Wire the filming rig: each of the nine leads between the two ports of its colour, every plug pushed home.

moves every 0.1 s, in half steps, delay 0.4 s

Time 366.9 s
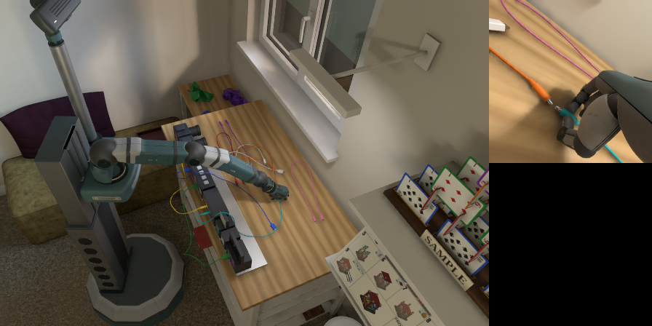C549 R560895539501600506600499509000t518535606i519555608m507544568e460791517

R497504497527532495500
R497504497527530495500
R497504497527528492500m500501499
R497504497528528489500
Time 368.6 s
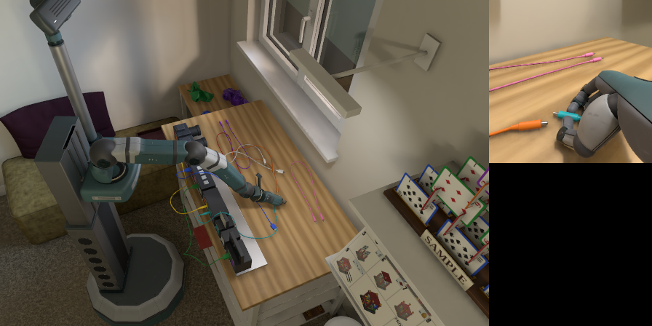C549 R560894540534576555585500447000t518534606i519555608m507545563e461788516

hold
hold
R500498500
R500488500
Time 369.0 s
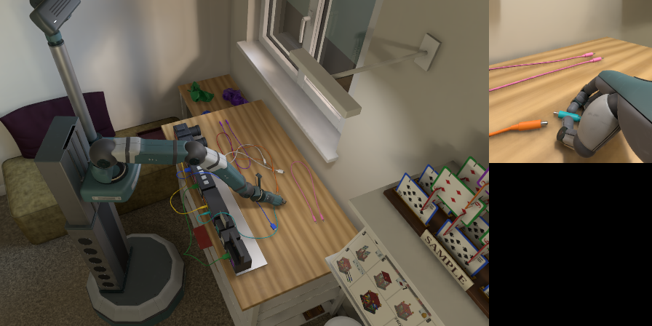C549 R560894540534576555585500447000t518535606i519555608m507545563e461788516

R500472500500500500500
R497454497
R493430492501502502500
R488410486503504503500
R484392479502506506500
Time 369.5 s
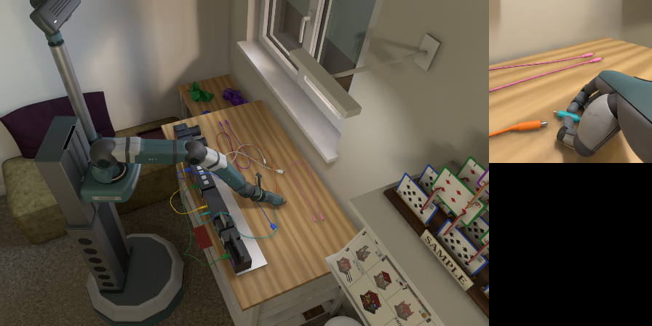C549 R560893540534577555585500447000t518535607i519555608m507545563e461787516

R480382475502506506500
R478376474502506506500
R475376474502506506500
R471378473502506506500
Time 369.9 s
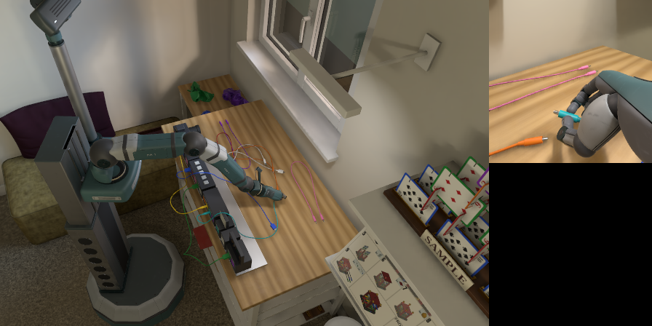C549 R559882538534576555584501446000t518535607i519555608m507545563e461771515

R464380471502508506500
R457382469504508505500
R451384466502508506500
R447388464502508506500
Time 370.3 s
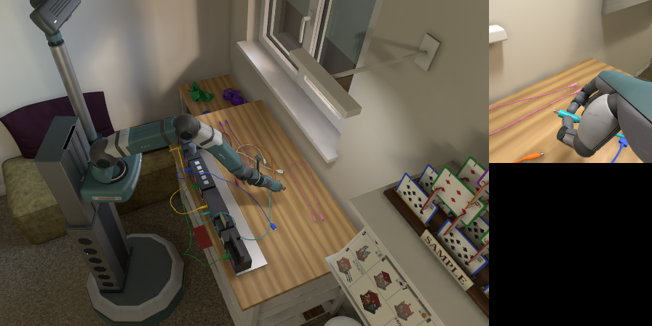C549 R554857533534576555581505442000t518535607i519555608m507545563e456746512

R447388464502508506500
R447388464502508506500
R447388464504508505500
R446388465504510505500
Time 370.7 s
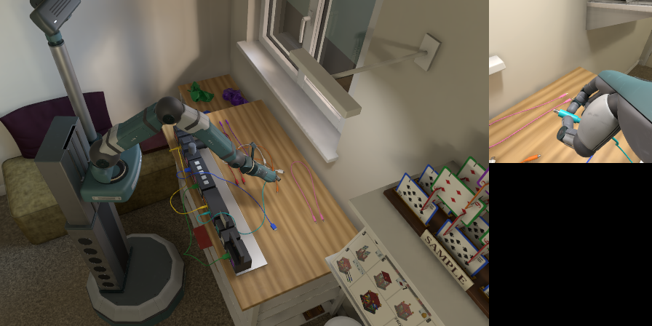C549 R545828525535576555577509437000t518535607i519555608m507545563e442723508

R447388464502510506500
R444390461501510504500
R442400458501510504500
R431420449502514506500
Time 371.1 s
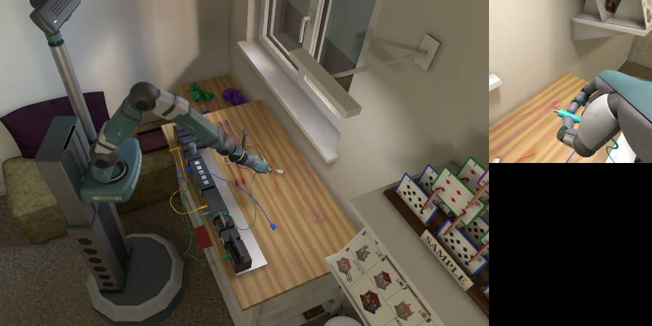C549 R533804517537576554572513432000t518535607i519555608m507545563e423707505

R420442440504516505500
R409462430504520505500
R401476424504522505500
R400488423502524506500
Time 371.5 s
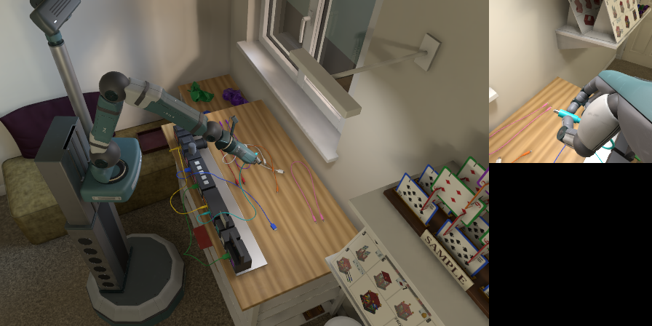C549 R521782509539576553566516427000t518535607i519555608m507545563e402697502

R403500423502524506500
R413526428503524503500
R422554435503524503500
R430580439504524505500
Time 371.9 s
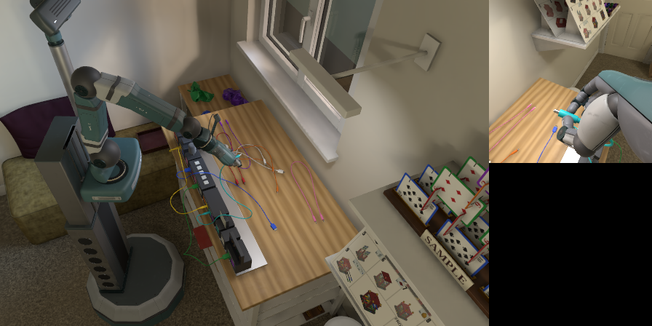C549 R502772495544575549555521419000t518535607i519555608m507545563e381693503

R439598442504522505500
R453602437504522505500
R468600430504524505500
R480602429504522505500
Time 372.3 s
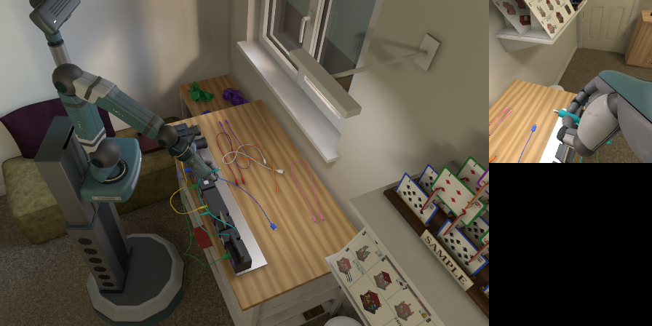C549 R483778480551575542539524411000t518535607i519555608m507545563e367694506

R491606439503518503500
R498614462503512503500
R501620486504506502500
R500624506504502502500
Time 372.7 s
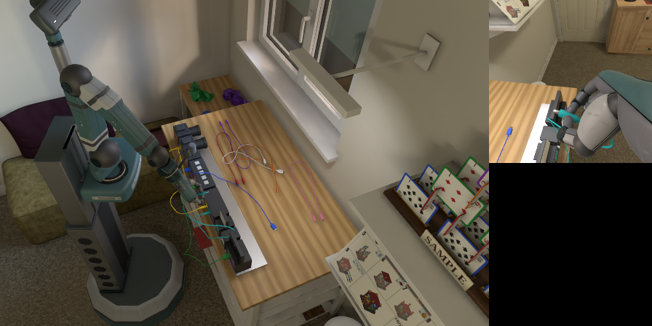C549 R473799468556575536523528407000t518535607i519555608m507545563e377693503

R492626518503498503500
R483626529
R478622535503496500500
R489612536503494500500
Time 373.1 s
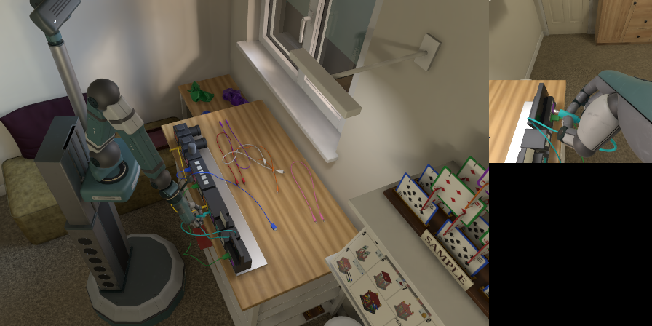C549 R473823460557575533514531406000t518535607i519555608m507545563e402698490

R505602536501492502500
R512594540501488502500
R513586542500488500500
R516576539500488500500t501511494i503487492
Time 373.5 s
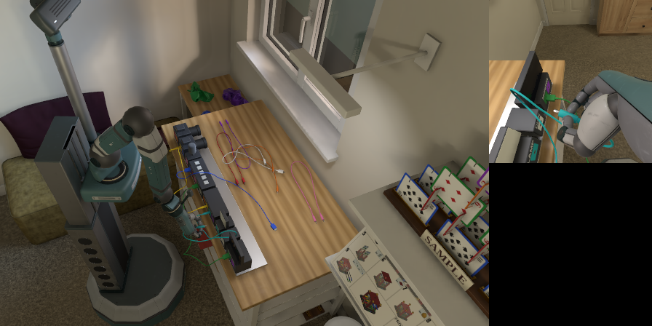C549 R470850466556575536515533407000t518535607i519555608m507545563e428715477

R518562532500490500500
R517542520500492500500
R514524509
R507510505
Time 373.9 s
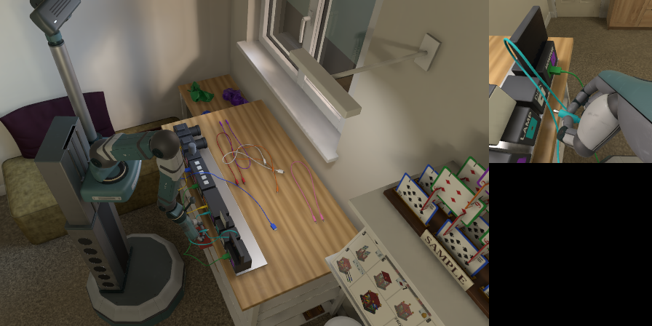C549 R471869474553575540521534409000t518535607i519555608m507545563e446736475

R501504502
R500500500
hold
hold
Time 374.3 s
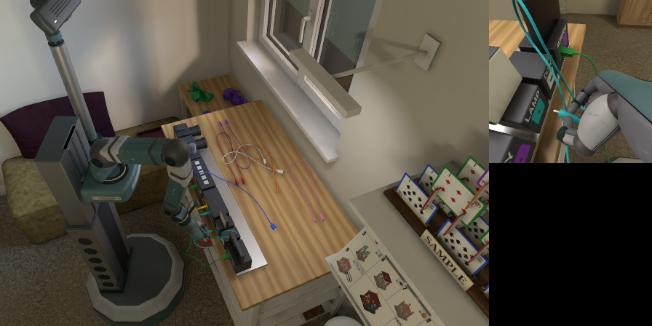C549 R475881480550575544528534410000t518535607i519555608m507545563e452747478

hold
R511500504496490511500
R521502506496482522500
R525500507497480524500
R521498508497482521500
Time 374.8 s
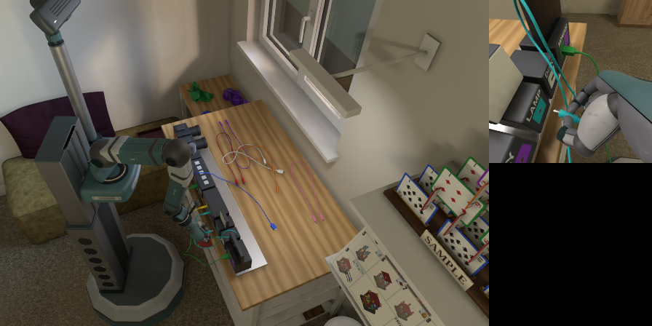C549 R475882480550575544528534410000t518535607i519555608m507545563e453747478

R517498507498488513500t501513493
R511500504498494504500
R507500502500498500500
R507500502
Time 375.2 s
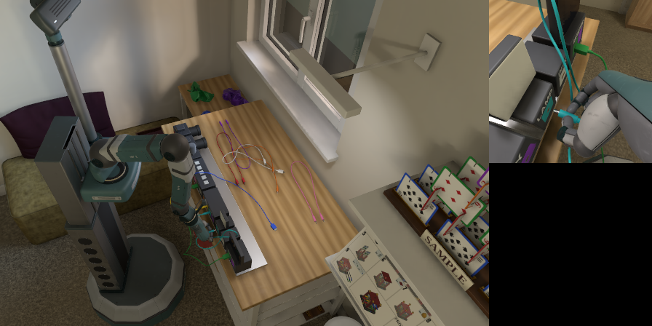C549 R479882481533582547533537413000t518535607i519555608m507545563e451743480

R508500503
R508500503
hold
R506498500
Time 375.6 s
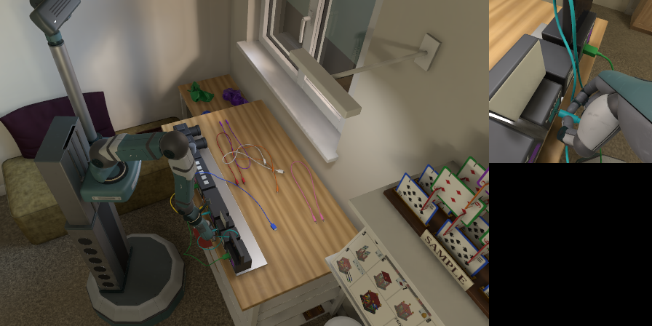C549 R480882482528583548536538414000t518535607i519555609m507545563e451741481

hold
hold
hold
R503500500
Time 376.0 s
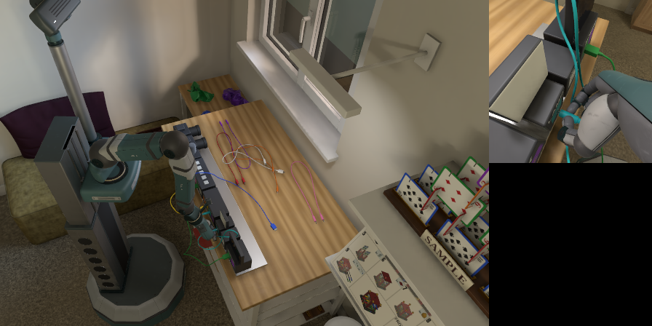C549 R481882483528583548536538415000t517535606i519555609m507545563e451741482

R500500500t501509495i502491494m500500502
R498500501t501502498i501500497m500498507
R497500503500500497500t500498500i499506499m500499507
R496502501500502494500t500497500i499506499
R494502500502504496500t500496501i499506500m499501506
R494502500502504496500t500498500i500503500m500500502
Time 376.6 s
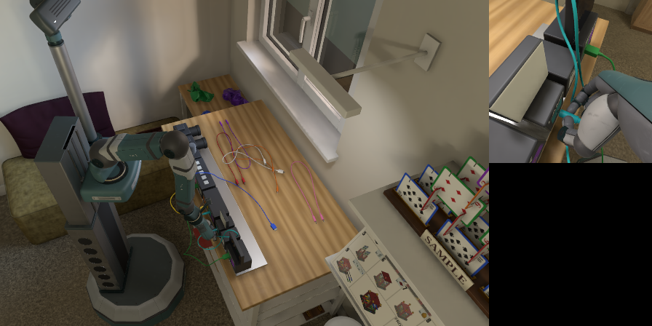C549 R481882483528583548536538415000t518535606i519555609m507544564e451741482

R494502500500504497500i500501500m500500502
Ri500499500m500500502
hold
R500500500500500500500
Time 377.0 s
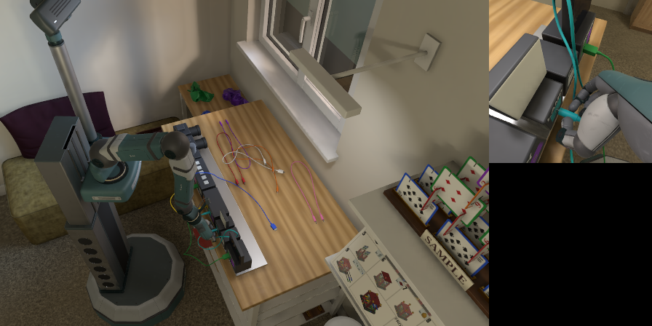C549 R481882483531582548535537414004t518533606i518561607m507543571e451742482

hold
hold
R500502500t500504500i501496500
hold
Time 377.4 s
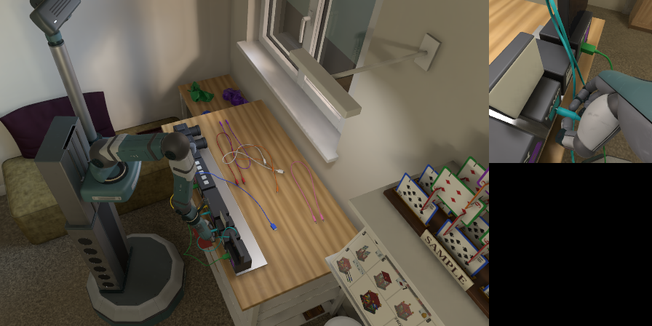C549 R480882483533581548534537414005t518532606i518562607m506543574e452743481

Ri500495500
Rt500501500i500495500
Rt501507496i501492496m500500499
Rt502517490i504484489m500500497
Rt503524483i505478482
Rt503523484i505479484m500500497
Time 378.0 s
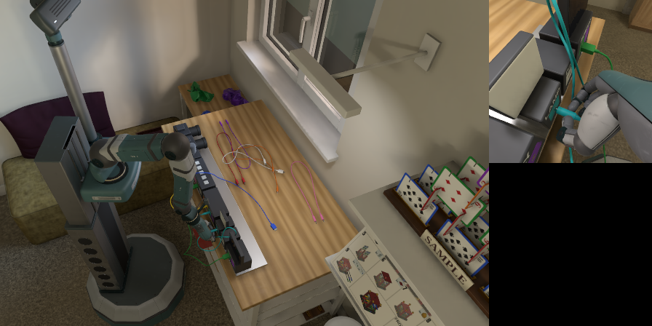C549 R480883483533581548534537414001t518535606i519559608m506543574e452743481

Rm500500497
Rt503523484i505478484m500500497
Rm500500497
Rt503523483i505477483m500500497
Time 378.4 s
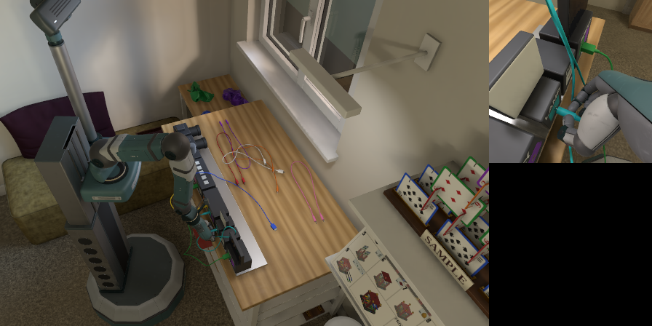C549 R480883483533581548534537414000t518537605i519556607m506544572e452743481

hold
R503498500501496510500t504524483m500500497
R506494500502494517500
R507494502503498513500
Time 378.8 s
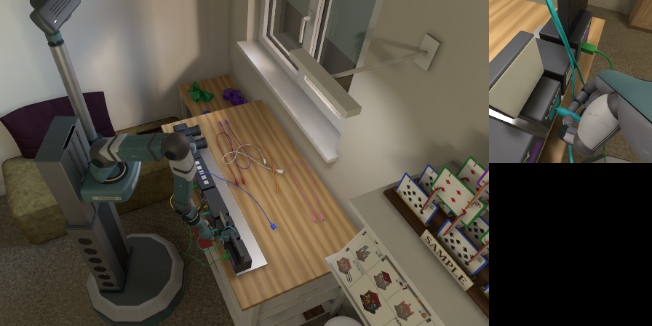C549 R480883483533581548535537414000t518537606i519557608m506544569e452743481

R511498504504502507500i506476482m500501498
R514498504505504506500
R515498502504504505500
R513498502503502503500
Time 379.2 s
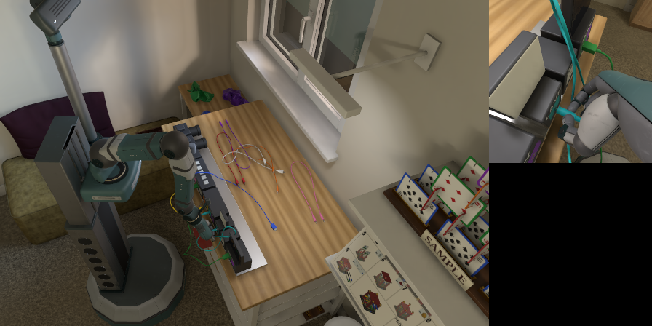C549 R480882483527583549534540415000t518538606i519557608m506544565e451741482

hold
hold
hold
hold
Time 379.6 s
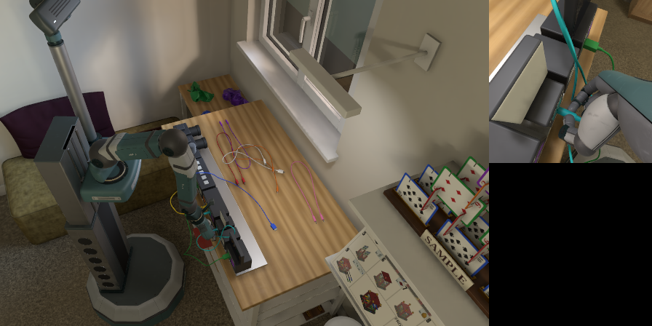C549 R481882483524583551530544415000t517538606i518557608m506545563e450739483

R508500501
hold
hold
R501500502500500500500
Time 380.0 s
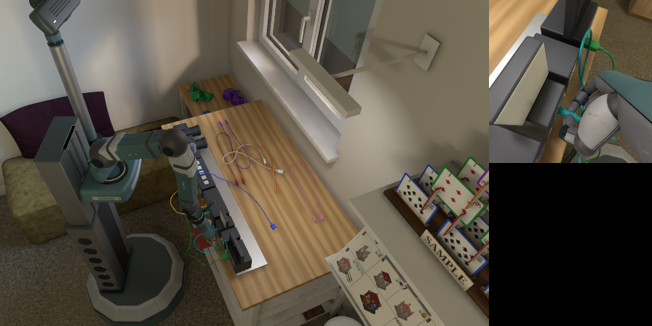C549 R481882484523583551529545415000t517538606i518557608m506545563e450739483

hold
hold
hold
R500500500
hold
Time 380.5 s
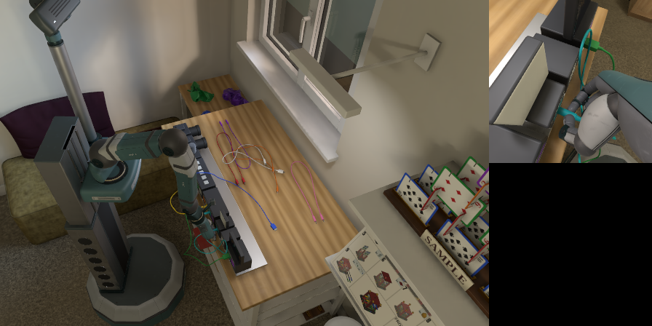C549 R481882484523583551529545415000t517538606i518557608m506545563e450739483

hold
hold
hold
hold
hold
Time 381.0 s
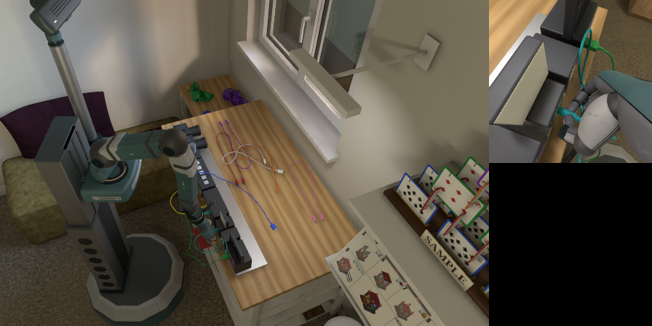C549 R481882484523583551529545415000t517538606i518557608m506545563e450739483

hold
Rt503522485i505478484
Rt501511494i502489494
Rt500499500i500500501
Rt500497500i500502500
Rt500495500i499504500
Rt500489500i499511498m500499504
Ri499511498m500499507
Rt500494500i499507499m500498507
Rt500499500i500501500m500500506
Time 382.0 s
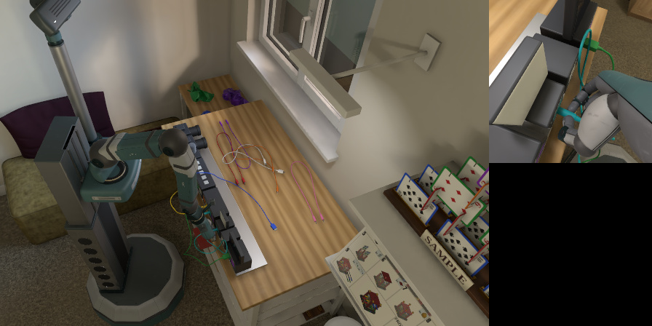C549 R481882484523583551528545415001t517536606i518559609m506545563e450739483

R502496499m500500504
R505490496m500501503
R499478490499502498500i500499500
R491468487499506498500m500500501
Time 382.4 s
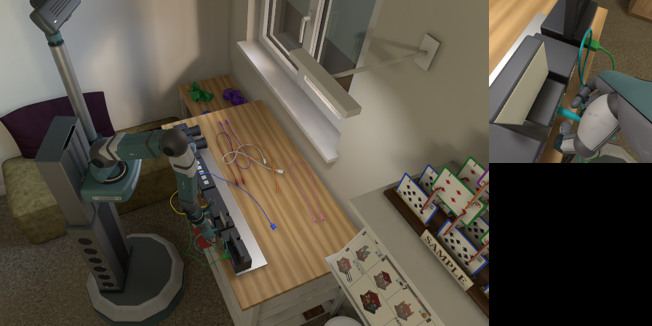C549 R481882484523583551529545415015t517526606i517569607m506543570e450739483

R479458482500506500500
R469448480500508500500
R455436479497504500500
R442428479494498500500
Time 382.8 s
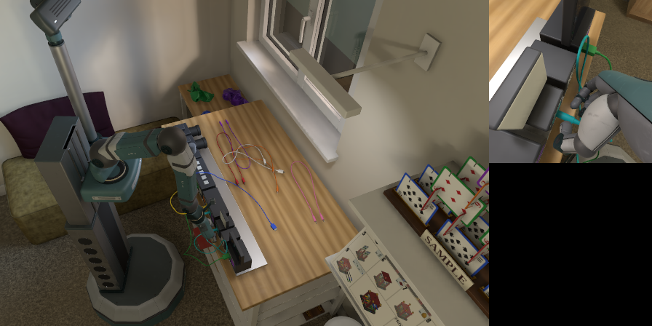C549 R481880483524583551528544415014t517527606i517568607m506544573e449737482

R437426483490490501500
R443428489487480501500
R470442511484468500500
R505460536484456500500
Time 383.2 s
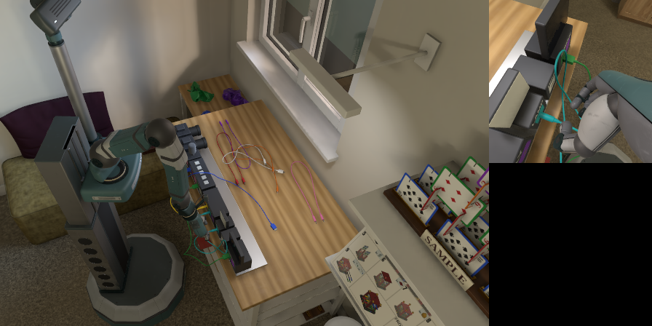C549 R473866478527583549525543413013t517527606i517567607m506543574e441726481

R536476553484450500500
R554482564486446499500
R561486572485446498500
R566486578485444498500
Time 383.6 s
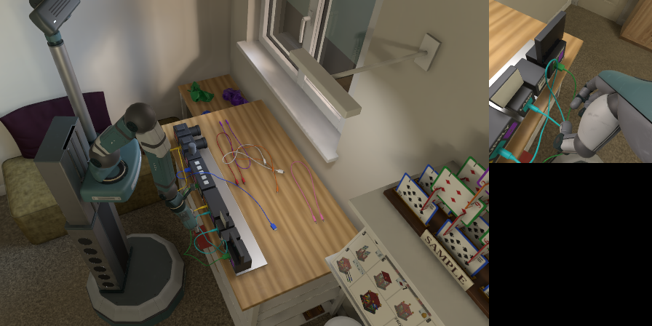C549 R463853478519588544541534415013t517527606i517567607m506543574e426712482

R567486579485446498500
R567484582485446495500
R567484585483446493500
R569484588483446493500
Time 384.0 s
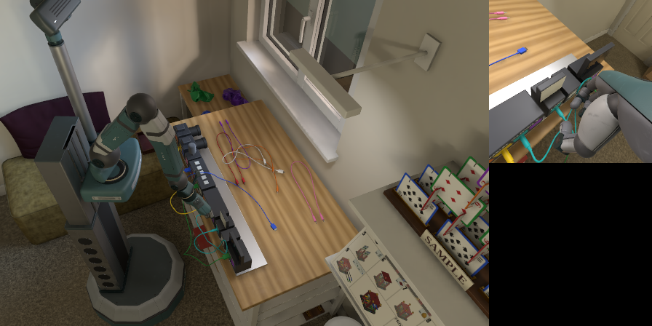C549 R474849491503593537572524435013t517527606i517567607m506543574e426710491

R571484590482446492500
R571484590482448492500
R571484592482448492500
R573484595481448490500
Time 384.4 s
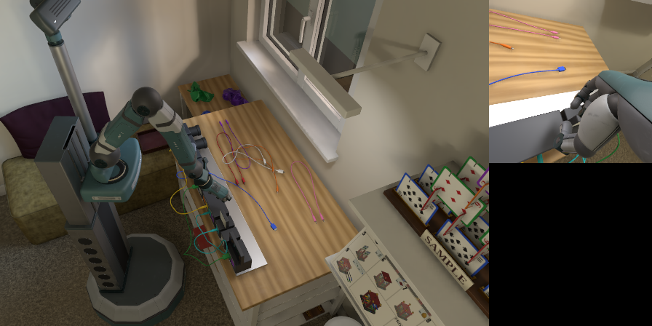C549 R488846507493597524593515466013t517527606i517567607m506543574e428710501

R573484595479448489500
R573482595480448486500
R566482591480452486500
R556484579481456487500
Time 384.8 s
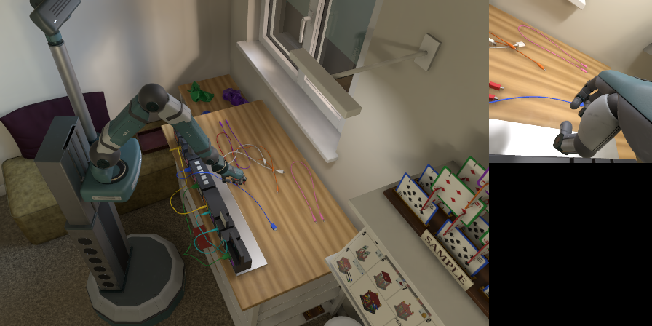C549 R503842525492600506600508504013t517527606i517567607m506543574e432713509

R540488558484464488500
R523492535489476491500
R509496516495488494500
R501498507
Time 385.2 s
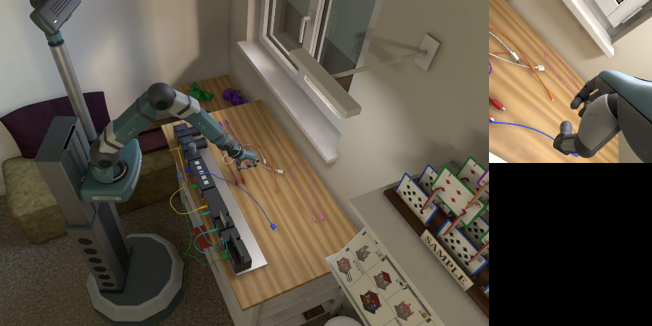C549 R519839543502599489592503540013t517527606i517567607m506543574e436718518

hold
R500500500500500500500
hold
hold
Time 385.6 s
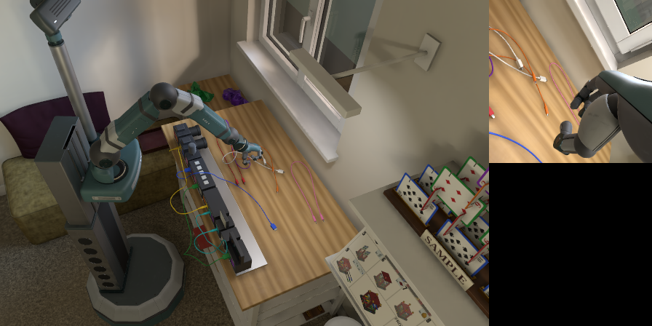C549 R524837549510598482585501553013t517527606i517567607m506543574e438721522

Rt500499503i499502504
Rt501491511i498511513
Rt501477517i498526517
Rt500468514i499533511
Rt498470506i500523504
Ri501513499
Rt498492499
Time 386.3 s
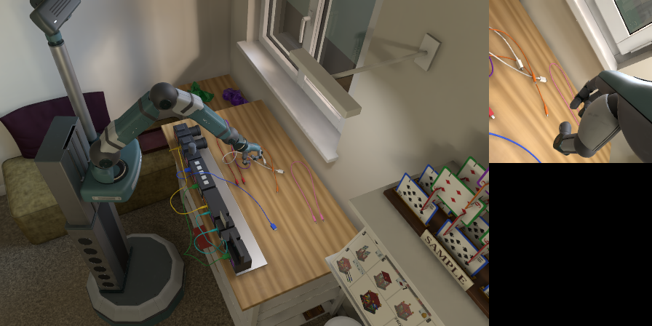C549 R524837549510598483584501553017t517525610i516571613m506543574e438721522

hold
hold
hold
B500500497
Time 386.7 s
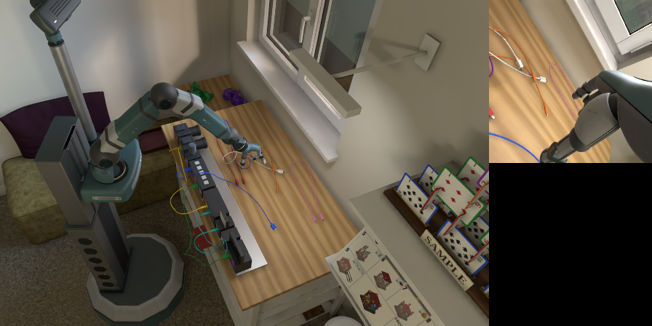C549 R524837549510598483585501553068t516491624i515604624m506543574e438721522

B500500490
B500500481
B500500471
B500500463
R500500497 B500500454
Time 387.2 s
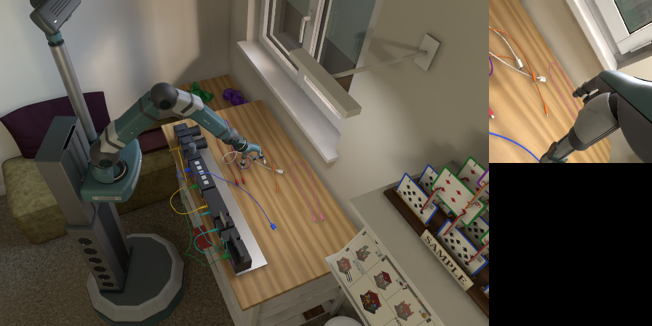C549 R524837549510598482585501553071t515488623i516606624m506543574e438721522

B500500447
B500500440
B500500435
B500500429
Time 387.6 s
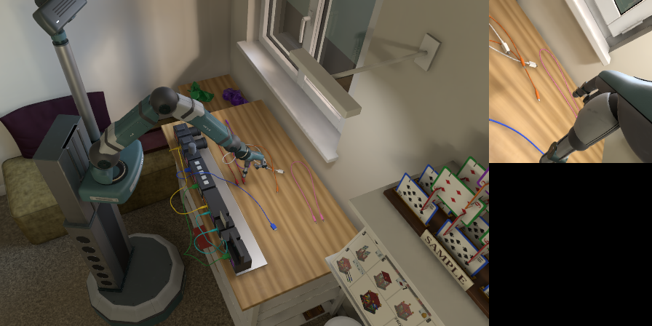C549 R527837533508598482589501545071t515488623i516606624m506543574e439721516

B500500425
R500500497 B500500421
B500500419
B500500419
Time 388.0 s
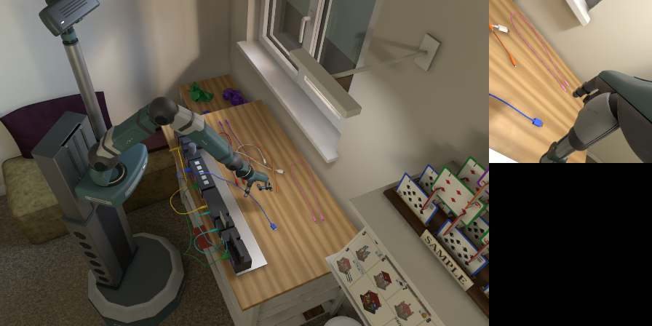C549 R530837502505598480596501528071t515488623i516606624m506543574e440721502

B500500418
B500500418
B500500420
B501500423
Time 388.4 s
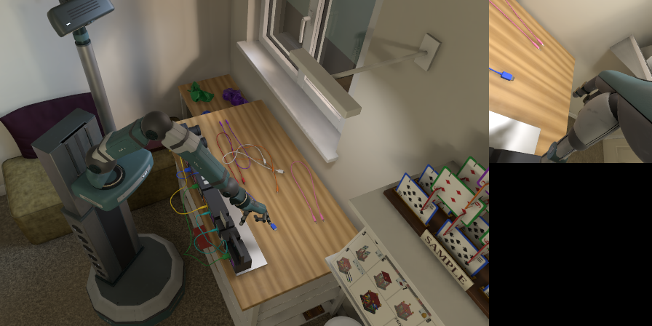C549 R525837462500598480600501504071t515488623i516606624m506543574e437721484

B501500427
B500500432
B499500438
R498498501 B500500444
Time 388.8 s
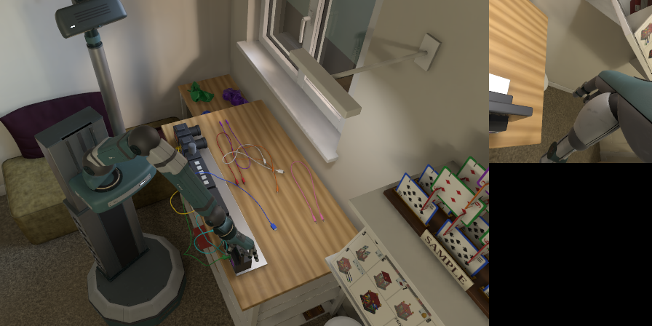C549 R510837424495598480598501480071t515488623i516606624m506543574e431721466

B500500451
B500500459
R500500500 B500500467
R500498503 B500500476
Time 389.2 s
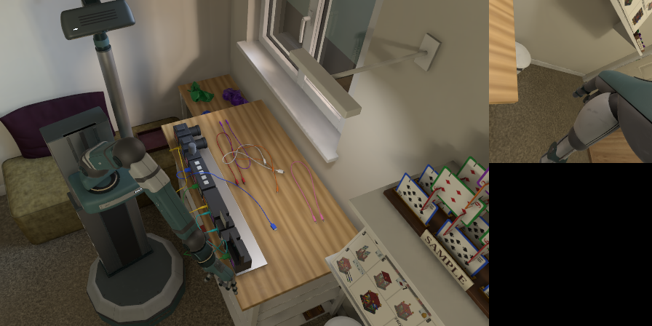C549 R492837396491598482592501461071t515488623i516606624m506543574e422721453

R501500502 B500500485
R501500502 B501500494
B510500500
B525500501
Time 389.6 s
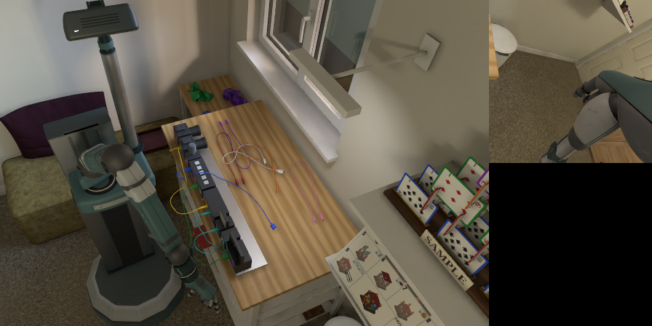C549 R478837382489598483587501450071t515488623i516606624m506543574e415721446

B539500500
B545500499
B540500500
B527500500
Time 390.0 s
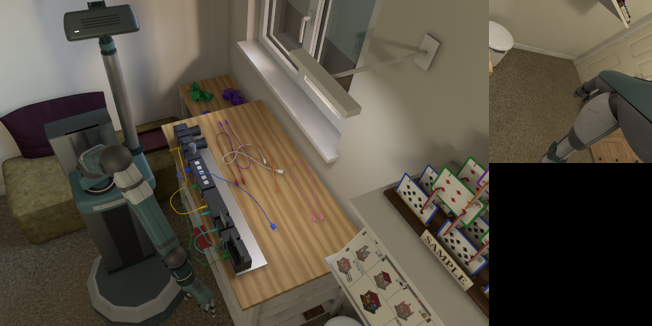C549 R478837379489598483586500449071t515488623i516606624m506543574e414721443

B511500501
B501500507
B498500518
B499500531
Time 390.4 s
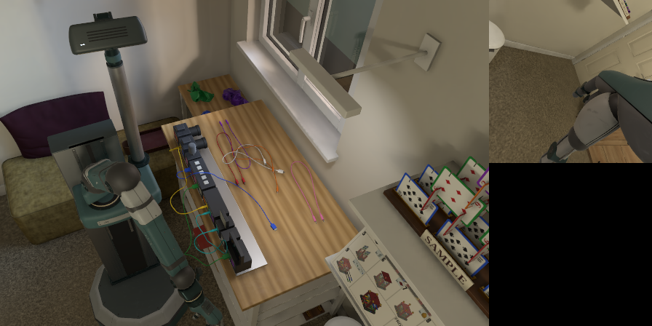C549 R486838362489598483586501449071t515488623i516606624m506543574e422721428

R503502500 B500500542
B500500552
R501498502 B500500560
B500500566
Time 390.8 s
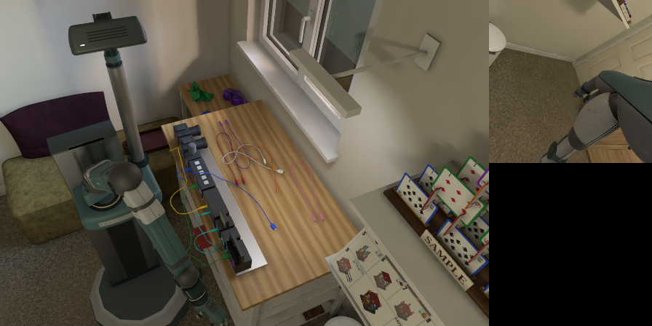C549 R490837365490598483588501452071t515488623i516606624m506543574e424721427

B500500572
R500500500 B500500576
B500500578
R500500503 B500500579
